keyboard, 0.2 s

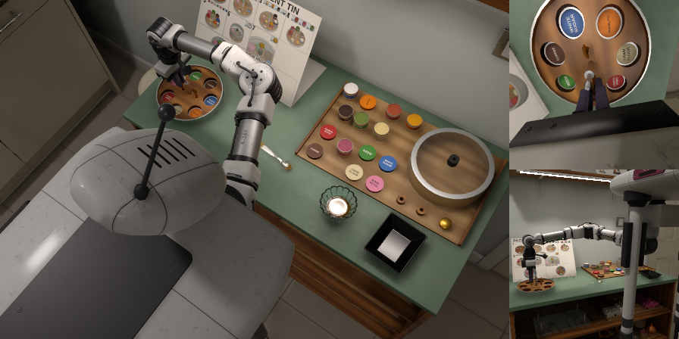R -343 1247 935, 1 100 0, -58 0 -81, 7. Base. Camera 1312, -8 89 44, 100 9 0

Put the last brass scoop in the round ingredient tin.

> x7
